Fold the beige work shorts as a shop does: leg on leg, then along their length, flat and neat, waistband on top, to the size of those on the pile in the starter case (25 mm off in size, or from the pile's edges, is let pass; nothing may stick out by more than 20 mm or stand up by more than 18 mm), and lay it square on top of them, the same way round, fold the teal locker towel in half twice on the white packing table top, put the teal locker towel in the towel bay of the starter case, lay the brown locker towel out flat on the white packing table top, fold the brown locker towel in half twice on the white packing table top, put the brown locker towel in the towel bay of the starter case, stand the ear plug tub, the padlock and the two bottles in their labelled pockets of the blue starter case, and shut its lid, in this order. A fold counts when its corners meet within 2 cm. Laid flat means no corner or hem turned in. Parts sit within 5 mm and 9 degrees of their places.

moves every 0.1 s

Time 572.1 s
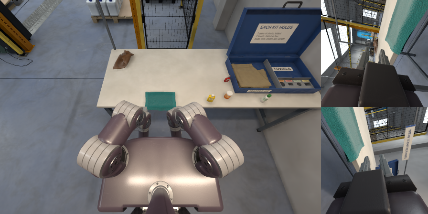C562 R526714361501500600500400500031e519647315 L470715361501500600500600500030e474647312 E500562

R500499499499500500500 L501499499498500499500
R500499499496499500503 L501499497495501498503
R500499499493498499500 L500499496494502497500
R501500499492498499500 L500499496493502497500
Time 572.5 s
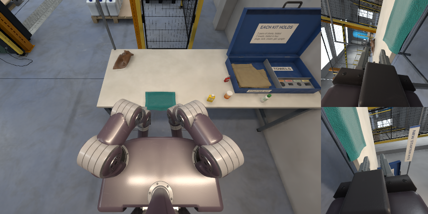C562 R526714361499508600499400508034e519644316 L470715361503507600503600493033e474644314 E500562

R501500499492499500500 L500499495492502496500
R501500498491499500500 L501499495491502496504
R500499498491498499500 L501499495490501496500
R500499499490497498504 L502499495490502495500
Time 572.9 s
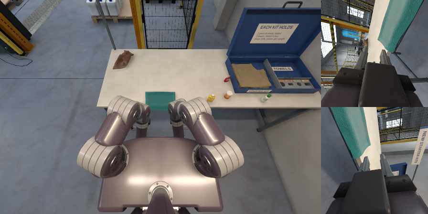C562 R527714361497521598498402521038e521637320 L471715358506522597509597478037e474637316 E500562

R501500499489497498500 L502500494490502495500
R501500499489498498500 L502500494489501495505
R500500499489498497500 L503499493488501494500
R500500498489497497504 L504499492488501494500
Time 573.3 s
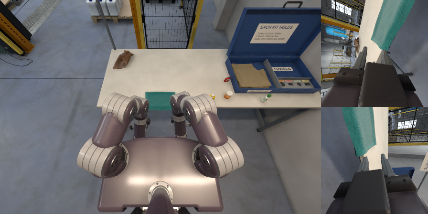C562 R527714360495537593493407537042e523628324 L472715356511537592517591461042e473629319 E500562

R501500498489496497500 L504499493488501494500
R501500498488496496500 L504499493487501493505
R501499499488496496500 L505500492487500493500
R500499498488496496504 L506500491486499494500
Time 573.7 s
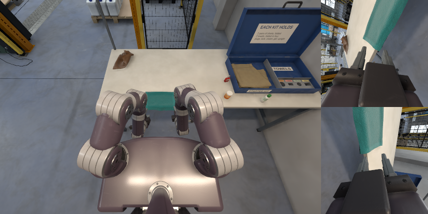C562 R527715360492554584486416552046e526619328 L474716352515553583525579445047e472620322 E500562

R501500498488496495500 L506499491486499494500
R501500498488495495500 L506499491486499493504
R500500498488494495500 L507500491487498494500
R501500497488494495504 L507500490487497494500
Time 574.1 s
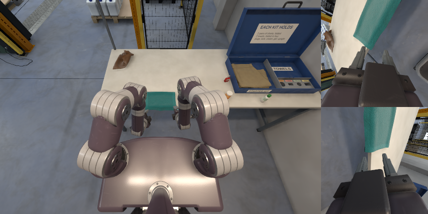C562 R528715359491569572475428565050e529609331 L477716348519568571534564431051e472611324 E500562

R501500497489494494500 L507500490486496494500
R501500497489494494500 L508500490486496495503
R501499498489493495500 L508499490487496496500
R501499497489493495504 L509499489488495496500
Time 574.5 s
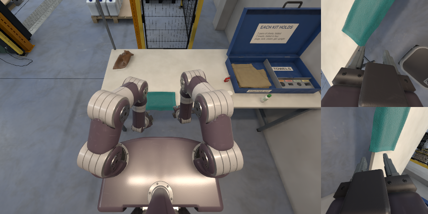C562 R528715358491580559462442573054e532601333 L480716344520579558543546422054e474603325 E500562

R501500497490493494500 L509500489488494496500
R500500497491492494500 L510500488488494496503
R500500497491492494500 L511500488488494497500
R501500497491492495503 L512500488488493497500
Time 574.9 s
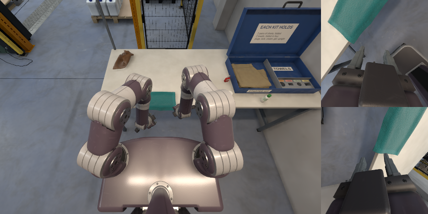C562 R528716357492589546449457574057e532596334 L484716339519588544553529420057e478598324 E500562

R501500496491492495500 L513500488488492497500
R501499497492491494500 L514500488489491497500
R500499496493491495500 L516500488489491497500
R500499496493491495500 L516500487489491498503
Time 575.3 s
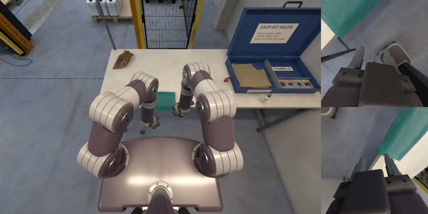C562 R529716356494594534436470571057e532593334 L491717334517593531565513425058e484594322 E500562

R501500495493490495500 L517499487490490498500
R501500495493489496503 L518500487490490499500
R501500494493489496500 L519500487490490499500
R501500494494489496500 L519500487491489499500
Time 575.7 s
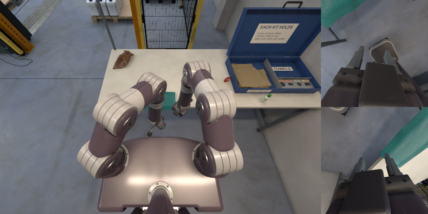C562 R529716354496597523423482562060e533591335 L499717329514597520576502436060e491591318 E500562

R500499494494489496500 L519500488492489500500
R500499493494489496500 L519500487492489501503
R500500493495489497500 L519500487493489501500
R500500494495489498503 L519500488494489501500
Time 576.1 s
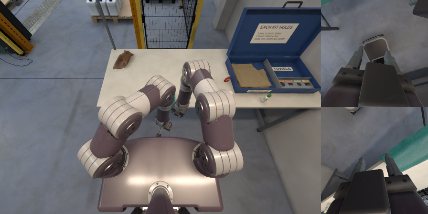C562 R529717352498599514413491549062e532591335 L507717323509599512587498450063e498590314 E500562

R500500494495489498500 L518500488494489501500
R500500494496489498500 L518500489495489501500
R500500494496489498500 L517500489495490501500
R500499493496490498500 L517500489496490501500
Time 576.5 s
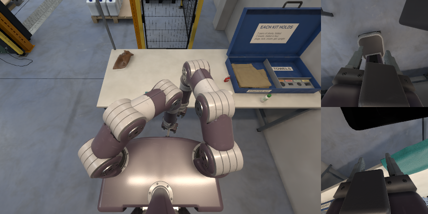C562 R530717349499600507406497534063e532591336 L515718319506600505594497465063e504591310 E500562

R500499495498494499500 L512499492497493501500
hold
R500499499500499500500 L502499498
R499499498499496500500 L507499496499497500500
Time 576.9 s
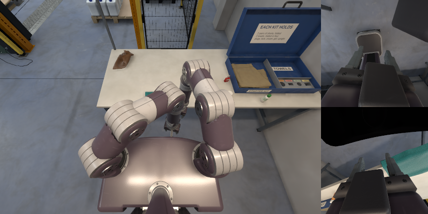C562 R530717348499600505404498529063e532591336 L518718317504600503595497470063e506591308 E500562

R499499496498493499500 L512500493498493502500
R500500494497492499500 L513500491498491502500
R500500494497492499500 L514500491499492502500
R500499496498492499500 L513499491499493502500
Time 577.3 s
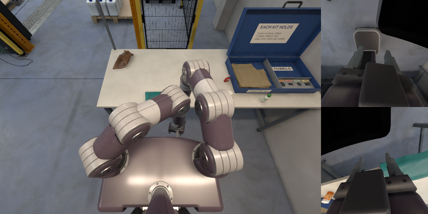C562 R530717347500600501401499517063e532591336 L524718314501600501598499483063e510592305 E500562

R500499496499494499500 L510499492499493501500
R499499499500500500500 L499499499500500500500
hold
hold
hold
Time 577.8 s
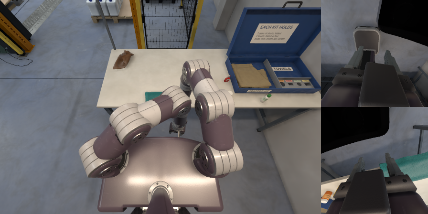C562 R530717346500600501401500516063e532591336 L524718314500600501599500484063e510592304 E500562

hold
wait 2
Re500499500 Le495502497
Re500499500 Le492503495
hold
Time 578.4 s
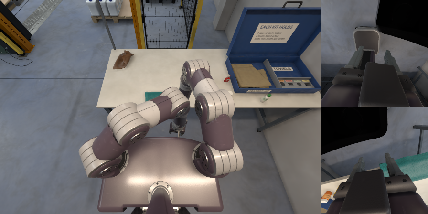C562 R530717346500600501401500516063e532591336 L524718314500600501599500484063e508593303 E500562

Re500499500 Le496502498
hold
hold
hold
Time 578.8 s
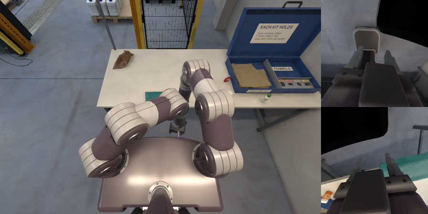C562 R530717346500600501401500516063e532591336 L524718314500600501599500484063e508593302 E500562

B503501501
B512503506
B525506512
B537509518
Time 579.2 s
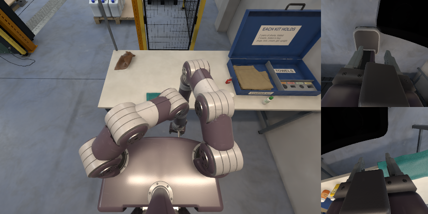C561 R530716348500600502401499516063e531591339 L523717316500600501599500484063e507593305 E500562

B546511522
B552512525
B555513526
B553514526
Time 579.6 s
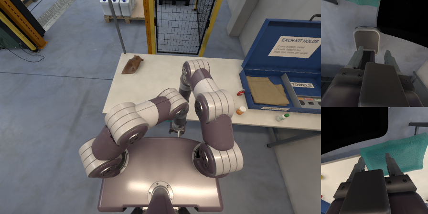C562 R530717346500600501401500516063e532591335 L524718314500600500599500484063e507593302 E500562

B549513524
B543510521
B533508516
B521505510
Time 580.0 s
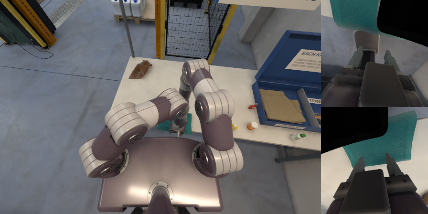C562 R530717345500600501401500516063e532590334 L524718313500600500599500484063e508593300 E500562

hold
hold
hold
hold
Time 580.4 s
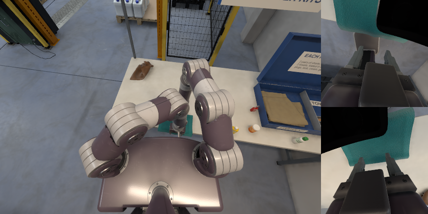C562 R530717346500600501401499516063e532590337 L524718314500600501599500484063e507593303 E500562

hold
hold
hold
hold
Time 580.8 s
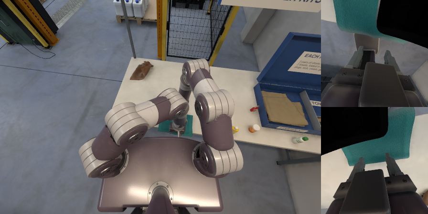C562 R530717346500600501401500516063e532591335 L524718314500600500599500484063e508593302 E500562

R500499498 L500499498
R500501502 L500500501
R500504506 L500502504
R500507508 L500503506
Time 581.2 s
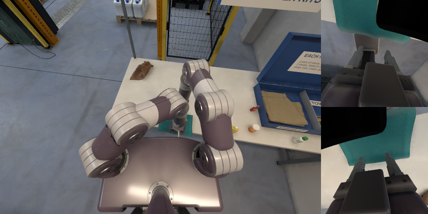C562 R530718348500600501401500516063e532592337 L524718315500600501599500484063e507594303 E500562

R500509509 L501503506
R500510508500501500500 L501504506500501500500
R500511507 L501505506
R501512506 L500506506
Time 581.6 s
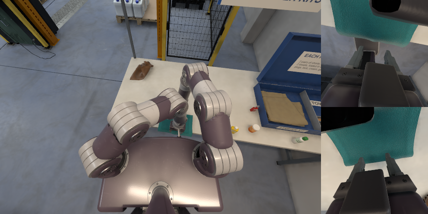C562 R531723352500600500401500517063e533597338 L525721318500600500599500484063e507596305 E500562

R501513506500500500500 L500506506
R500514506 L500507505
R500514504 L501507505
R500513502 L500507503
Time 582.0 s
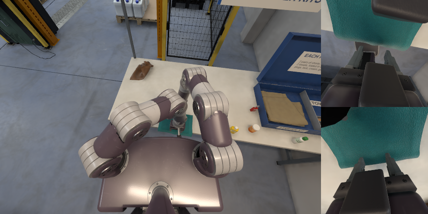C562 R531730354500600500401500517063e534604339 L525724320500600500599500483063e507600306 E500562

R500512500 L500506502
R499510499 L499505500
R499508500 L499504499
L499502499
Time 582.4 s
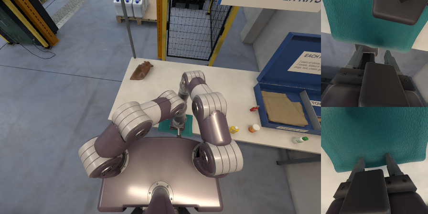C562 R531734355500600500401500517062e534609339 L525727321500600500599500483063e507603307 E500562

R499502499
hold
hold
hold
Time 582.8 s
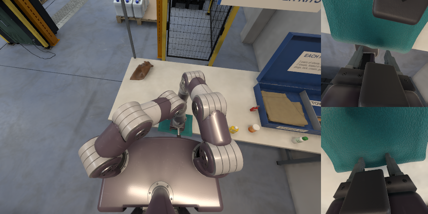C562 R531734355500600500401499517062e534609339 L525727322500600500599500483063e507603307 E500562

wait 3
L499499500
R499502500 L499499501
R500502503 L500499503
R500503506 L500500506
R501503508 L500501508
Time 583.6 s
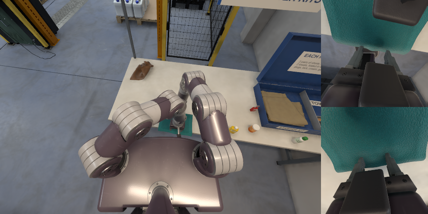C562 R531734357500600500401499517062e534609340 L526727323500600500599500483063e507603309 E500562

R502502509 L501501509
R502502510 L502500511
R502502511 L502500511
R502502512 L501501510
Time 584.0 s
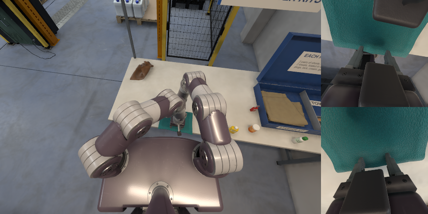C562 R532734361499600500401499517063e535610340 L526727328500600500599500483063e506605311 E500562

R501502511 L501501510
R501502509 L501500510
R501502509 L501500508
R501503507 L501500507
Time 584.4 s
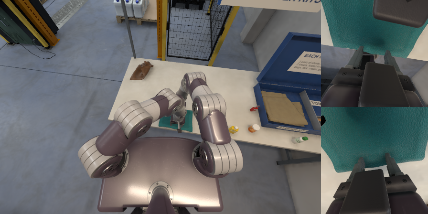C562 R533734366499600500401499517062e536612340 L527728332500600500599500483063e505607312 E500562

R501502504 L501500505
R501502502
hold
L499499499
hold
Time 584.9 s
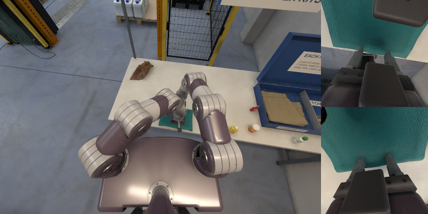C562 R533734367499600500401499517063e537612341 L527728333500600500599500483063e505607313 E500562

L500501500
L500504500
L501506499
L502507499
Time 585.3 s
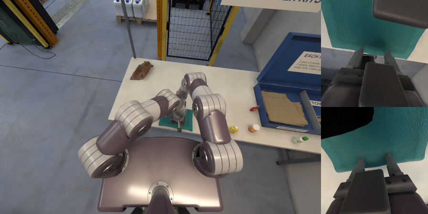C562 R533734367499600500401499517063e537612340 L528730333500600500599500483063e505609313 E500562

L501509499
L500510500
L500508500
L500506500
